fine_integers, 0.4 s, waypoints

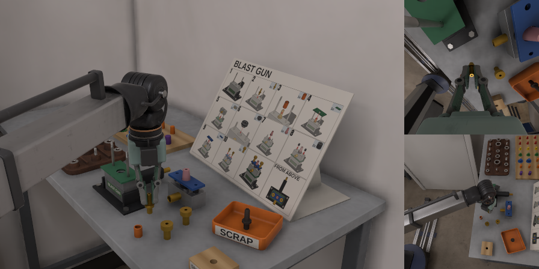R 862 376 61, 0 0 -100, 90 -43 0, 10. Camera 447 -315 522, 58 72 -37, 78 -63 1
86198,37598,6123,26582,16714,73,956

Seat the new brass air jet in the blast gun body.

86456,44885,18071,26578,16717,56,0
